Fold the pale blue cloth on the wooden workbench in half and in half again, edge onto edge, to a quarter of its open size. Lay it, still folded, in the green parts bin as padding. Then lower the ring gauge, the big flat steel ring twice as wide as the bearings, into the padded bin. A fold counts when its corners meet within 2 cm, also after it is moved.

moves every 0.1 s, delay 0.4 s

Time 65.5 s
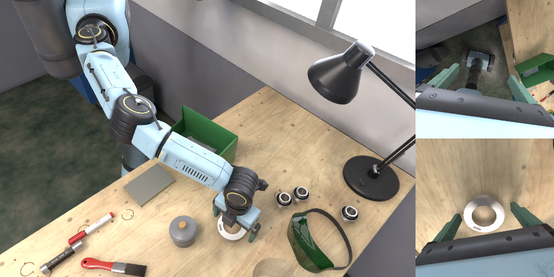C549 R519699338500600500578500437110e455623370 L491605503501600500515500401110e456564567

R500500500500500500494
hold
R500500501500500500494
hold
R500499500500500500494
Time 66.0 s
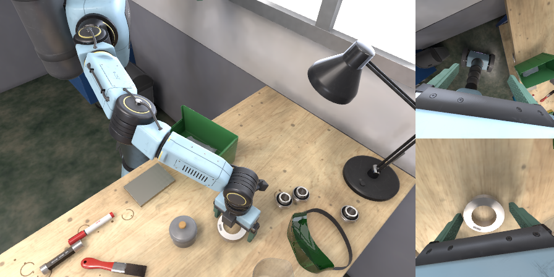C549 R519699338500600500578500437104e455623370 L491605503501600500515500401110e456564567

hold
R500500499500500500494
hold
R500500500500500500494
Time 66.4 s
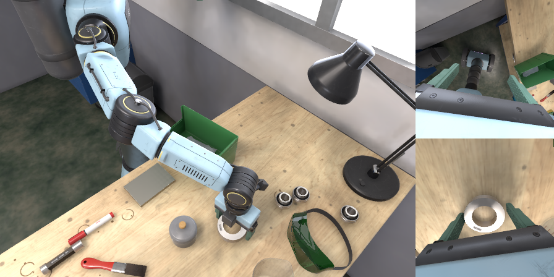C549 R519700338500600500578500437092e455623370 L491605503501600500515500401110e456564567

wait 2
R500488500
R500474500
R500459500
R500448501
